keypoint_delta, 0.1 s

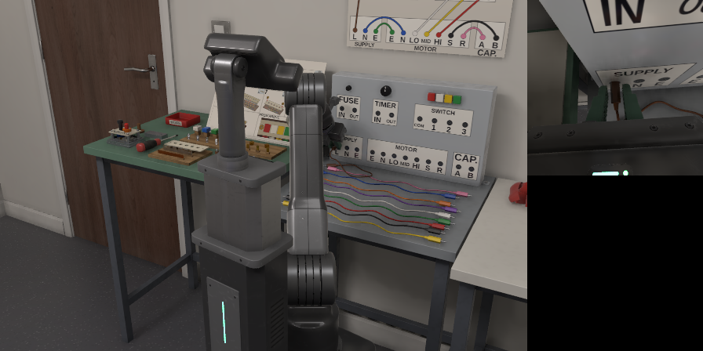R 231 605 1733, 35 73 59, 86 0 -51, 20. Base. Camera 671, -1 38 92, 100 2 0

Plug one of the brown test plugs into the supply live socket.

R501501501496499503504499498
